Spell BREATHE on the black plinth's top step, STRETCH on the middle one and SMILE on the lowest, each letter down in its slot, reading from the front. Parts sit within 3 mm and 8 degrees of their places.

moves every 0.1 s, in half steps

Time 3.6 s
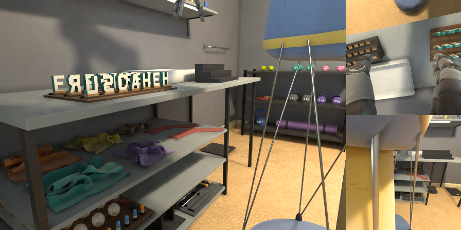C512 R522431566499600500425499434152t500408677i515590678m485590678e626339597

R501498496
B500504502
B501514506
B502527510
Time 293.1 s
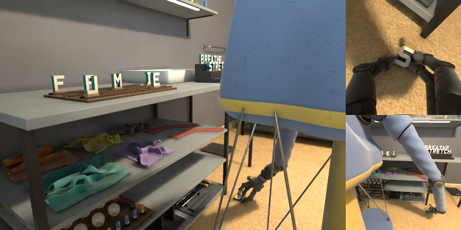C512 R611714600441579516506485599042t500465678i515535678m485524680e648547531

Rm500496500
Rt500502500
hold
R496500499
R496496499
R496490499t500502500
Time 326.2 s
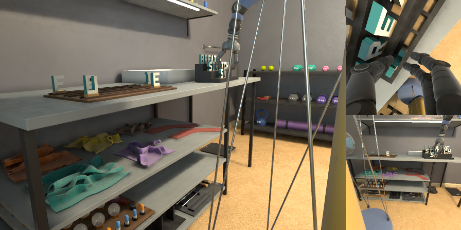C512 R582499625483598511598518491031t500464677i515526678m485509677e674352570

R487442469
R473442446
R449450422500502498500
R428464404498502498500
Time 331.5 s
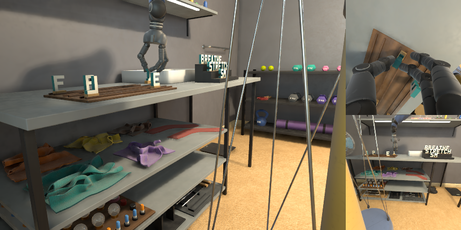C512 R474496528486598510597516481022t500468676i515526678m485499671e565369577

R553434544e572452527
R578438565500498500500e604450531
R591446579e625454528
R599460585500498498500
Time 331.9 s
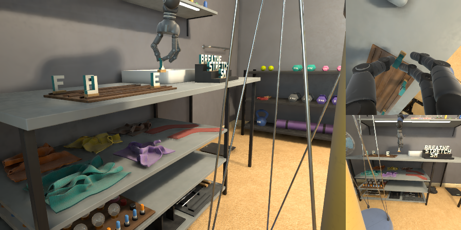C512 R490484544485598510597516482022t500468676i515526678m485499671e585359584

R598468587
R600476587500498498500
R600480587e636480498
R603484585500498498500e632480491
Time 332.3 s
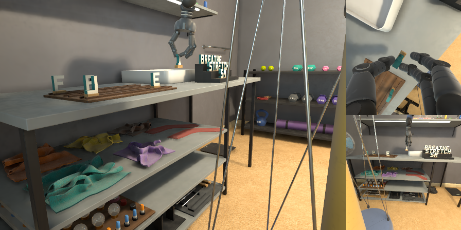C512 R512479563486598510597516483022t500468676i515526678m485499671e615353586

R603486585e628480486
R604488588502498500500e626484478
R604486588502496500500
R600476587
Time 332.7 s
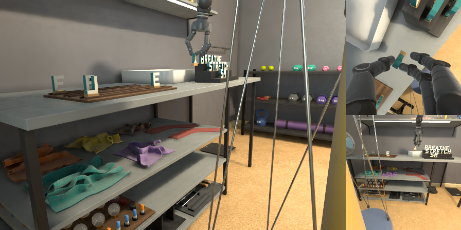C512 R534477583486598511598516486022t500468676i515526678m485499671e643350582

R596468586502498498500
R596458586502498498500
R594454586e586482465
R594454586502498500500e578482463
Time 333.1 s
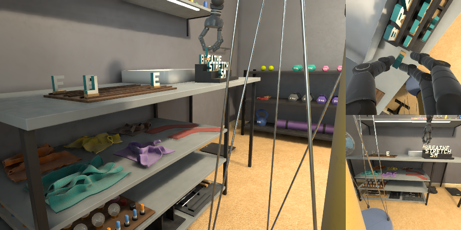C512 R554468603485598511598516487022t500468676i515526678m485499671e664346575

R592456588
R596464590502498498500
R596470590
R594482588500498498500
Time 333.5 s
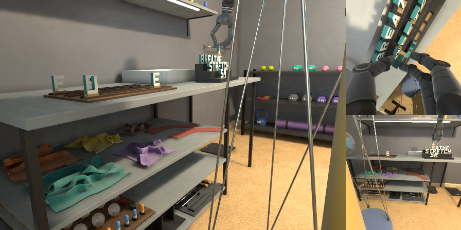C512 R575462624485598512598516489022t500468676i515526678m485499671e678345567

R589498583
R571524570502498498500
R554550550
R535582531502498500500
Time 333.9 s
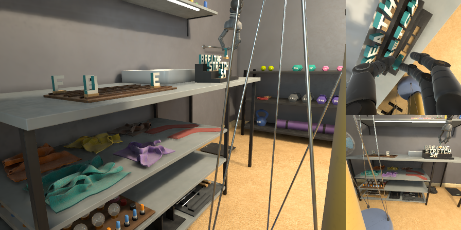C512 R589470638486598511598516490022t500468676i515526678m485499671e682346565

R521604518504498501500
R509606506e463514524
R501592496e462514522
R495562493
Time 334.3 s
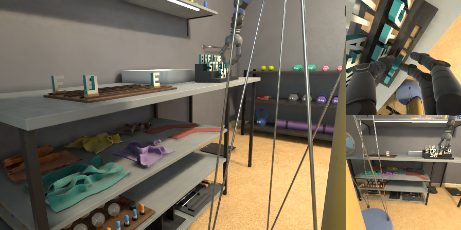C512 R591492640486598512598515491022t500468676i515526678m485499671e675349569

R500542490
R499516494
hold
hold
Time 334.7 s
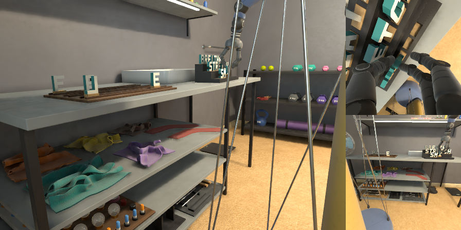C512 R591496640485598512598516491022t500468676i515526678m485499671e674350570

hold
hold
R499498496
R497498495
hold
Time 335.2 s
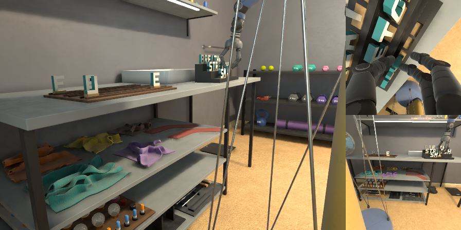C512 R590496640485598512598516491022t500468676i515526678m485499671e673351570

hold
hold
R502500500498498502500
R504506503495496503500
R502510502
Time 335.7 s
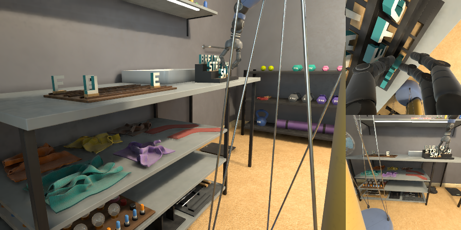C512 R590497640484598510598517492022t500468676i515526678m485499671e673351570

R500510498
R500510498500500502500
R503510496
R501506496
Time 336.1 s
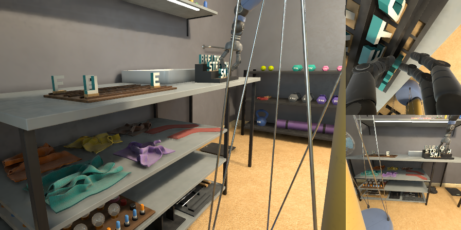C512 R590500640483598510598518493022t500468676i515526678m485499671e671352571

hold
hold
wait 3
R503496496
hold
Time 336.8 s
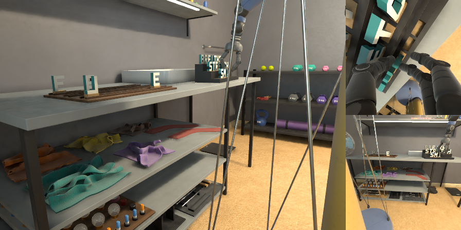C512 R590501640483598510598518493022t500468676i515526678m485499671e671352571

hold
hold
Rt500493500m500507504
Rt500492500m500508504
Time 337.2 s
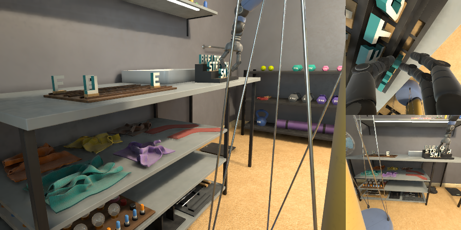C512 R590501640483598510598518493027t500465677i515526678m485502673e671352571

Rt500492500m500508504
Rt500496500m500505503
Rm500502502
Rt500499501
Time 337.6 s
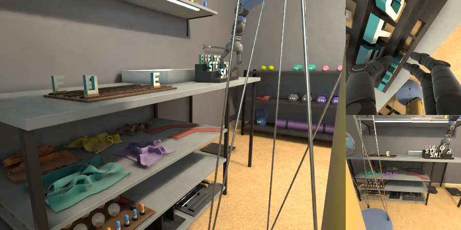C512 R590500640483598510598518493034t500461676i515526678m485508677e671352571

Rt500502501
R500496498t500504500
Rt500506500
Rt500507499
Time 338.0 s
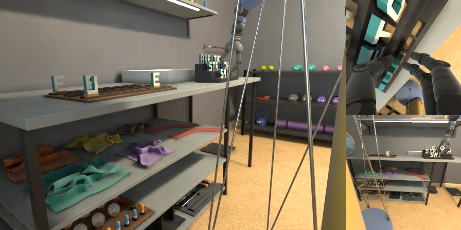C512 R590500640483598510598518493030t500464677i515526678m485508677e671352571

Rt500506499
Rt500503499
Rt500498500
Rt500496501
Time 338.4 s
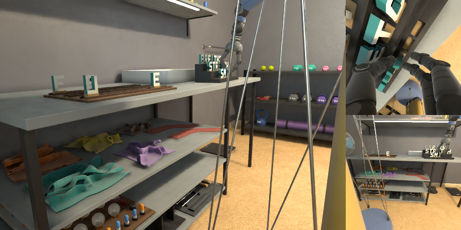C512 R590501640483598510598518493027t500467676i515526678m485508677e671352571

R499486496t500496501
R499468494
R492448486500504500500
R481434470500510500500
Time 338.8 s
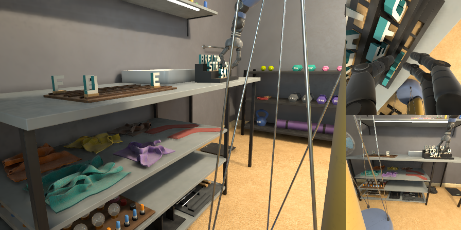C512 R589493639483598510598518491030t500465677i515526678m485508677e674350569

R462432449500516498500
R444442425500524498500
R425460407500532500500
R417474398500538500500e475498516
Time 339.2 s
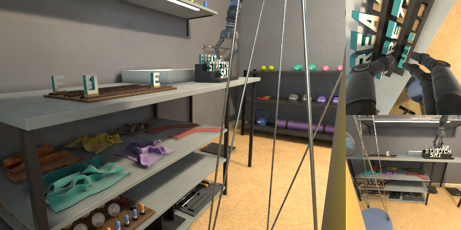C512 R577483622486598514594518471030t500465677i515526678m485508677e678349568

R413486393498540500500e453500526
R412492393498542500500e441502532
R413498393498546500500
R415498393498548500500
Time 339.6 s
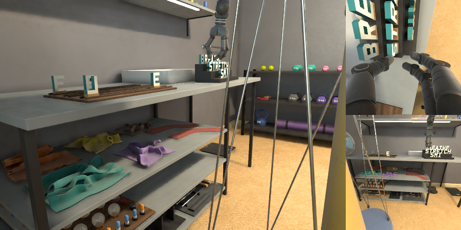C512 R559482599491598517580518442030t500465677i515526678m485508677e666349574

R415500393498548500500
R413500393500550500500e385516540
R415502395500550500500e371516538
R415502397500552500500e366518535
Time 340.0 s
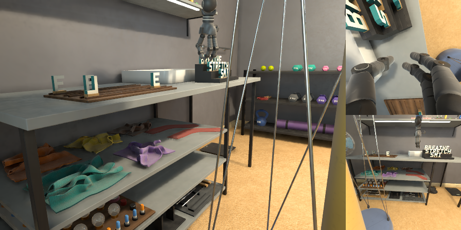C512 R541483577497598519553518417030t500465677i515526678m485508677e642352582

R416502402498552500500e359522526
R416500400498554500500e352522518
R416500400498554500500e348522509
R417502398500556500500e349526501
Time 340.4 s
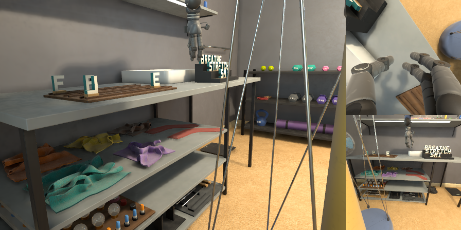C512 R523483555504598518516517403030t500465677i515526678m485508677e610356586

R415500397500558500500e349522493
R415498395498558500500
R413496395500556500500e354516476
R418496400500554500500e357492470
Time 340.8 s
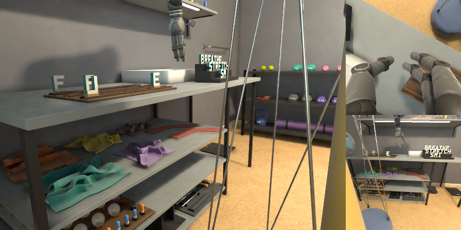C512 R505484532511598514474517405030t500465677i515526678m485508677e577361582

R420496404500554500500e364470467
R422494405498554500500e369462460
R418492402500554502500e370458452
R418492402500552502500e379454448
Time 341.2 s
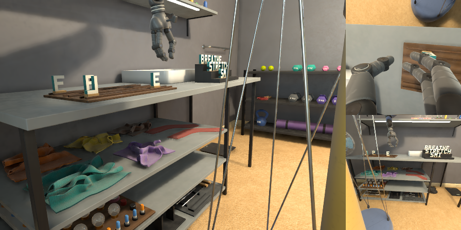C512 R488483511516598509439517423030t500465677i515526678m485508677e547353572

R418494400498552502500e388464443
R418492400498552502500e399474441
R417492398500554502500e411496441
R417492398500552502500e410490435
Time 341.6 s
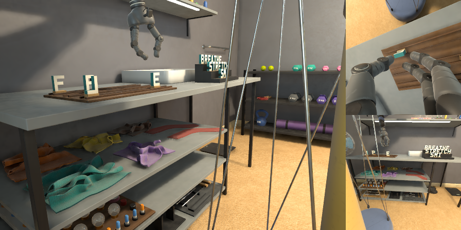C512 R471482489518598502414516452030t500465677i515526678m485508677e523347558

R417496396500550502500e418500435
R415496395500548502500e426522436
R417500394498546502500e438534440
R417502396500542502500
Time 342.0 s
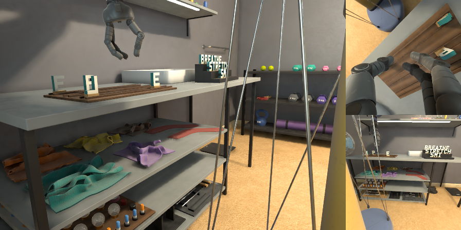C512 R453482466517598496403517485030t500465677i515526678m485508677e506350543

R417506396500540502500
R417518396499538504500
R418526400501536504500e445548421
R429534410502530502500e449544420
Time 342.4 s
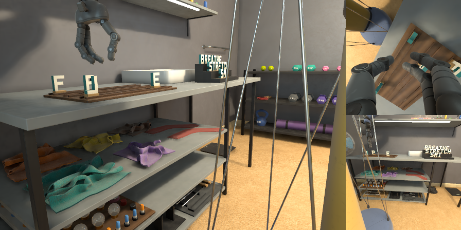C512 R436486444515598491402516513030t500465677i515526678m485508677e493360526

R442538427500520502500e460542430
R462538451499510504500
R480532474
R493518493
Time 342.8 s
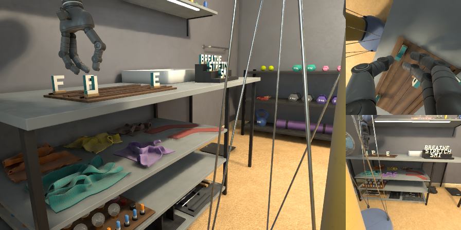C512 R428494435514598490403516520030t500465677i515526678m485508677e487367514

R500506498500500502500
hold
hold
hold
hold
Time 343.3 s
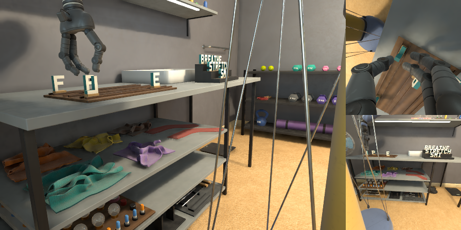C512 R428495435514599490403515520030t500465677i515526678m485508677e487368514

hold
R502500498
hold
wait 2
R507502495
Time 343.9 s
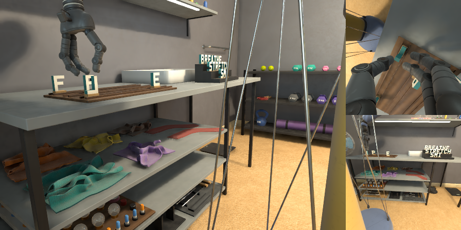C512 R428495435514599490403515520030t500465677i515526678m485508677e487368514

R510508492
R507518493
R503522496
R502522498
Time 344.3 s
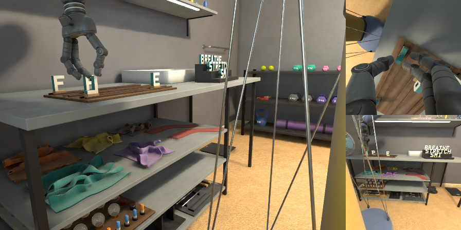C512 R430499434514599490403515520030t500465677i515526678m485508677e487371514

R502520498
hold
hold
R500498498
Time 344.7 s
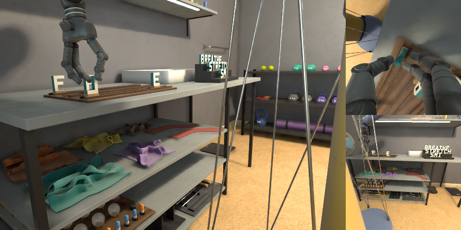C512 R430502434514599490403515520030t500465677i515526678m485508677e487372513

hold
Rt500503500m500495497
Rm500493497
Rt500503500m500494497
Rm500495497
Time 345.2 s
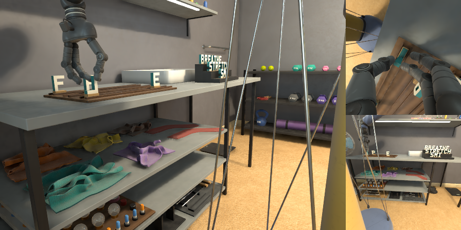C512 R430502434514599490403515520024t500467677i515526678m485502674e487373513

hold
Rm500497498
Rt500501499m500496497
Rt500502499
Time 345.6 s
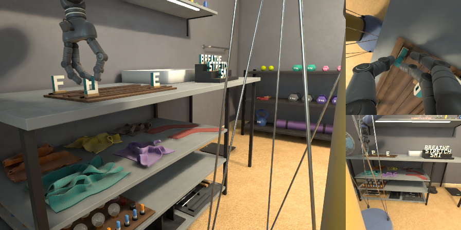C512 R430502434514599490403515520023t500467677i515526678m485500672e487373513

Rt500503499
Rt500504499
hold
hold
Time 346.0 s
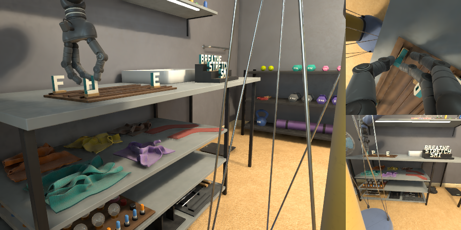C512 R430502434514599490403515520022t500468676i515526678m485499672e487373513

hold
R502494498
R502482500
R505464505
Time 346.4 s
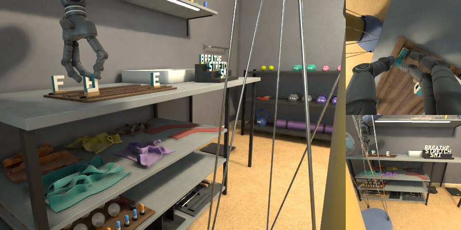C512 R430499435514599490403515520022t500468676i515526678m485500672e487372514

R519446518e512464533
R534436535500498500500e520454548
R555438559500490500500e536448569
R575450578500478498500
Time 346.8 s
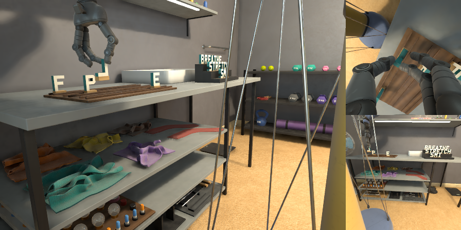C512 R439487445513599491402514515022t500468676i515526678m485500672e492362524

R585464592498470498500
R588476597498466498500e568462585
R590486599500464498500e566460577
R588488599500462498500e567462571
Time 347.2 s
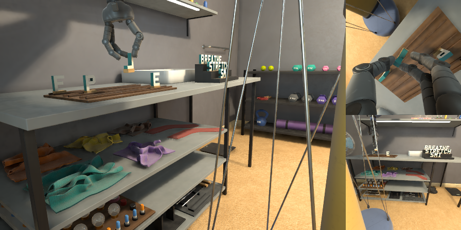C512 R457483466515599495402514489022t500468676i515526678m485500672e506353543

R588490597499458496500e571468568
R588490599501456496500e570462561
R584488600500454498500e571460559
R584484600500454498500e579458559
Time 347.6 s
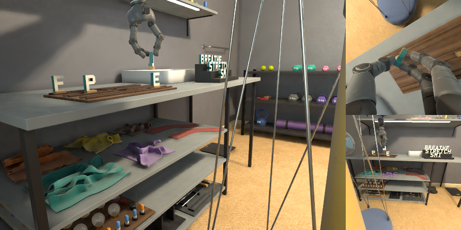C512 R476481489516599499411514457022t500468676i515526678m485500672e522344558

R586480601501452496500e582458555
R581476602501450496500e584454552
R579476602500450498500e587452546
R580478600500450498500e592458543
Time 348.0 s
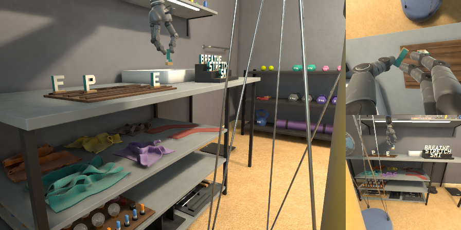C512 R493476512516599505432515428022t500468676i515526678m485500672e541334570

R579476602500448498500e602460543
R581476604501448496500e607464539
R581478604502446498500e610464534
R582482600500446498500e618468531
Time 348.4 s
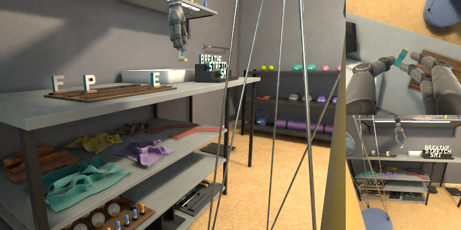C512 R510472535513599511466515407022t500468676i515526678m485500672e564326579

R580482600500446498500e623474526
R581484602502446498500e632482522
R583486602502446498500e641488517
R583490602502446498500e645494510
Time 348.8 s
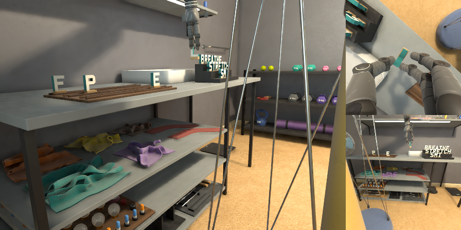C512 R527470559508598516506515401022t500468676i515526678m485500672e593321584

R581492602502446498500e646498502
R584494598500446498500e651506495
R582494598500446498500e648510488
R584496600502448498500e648516480
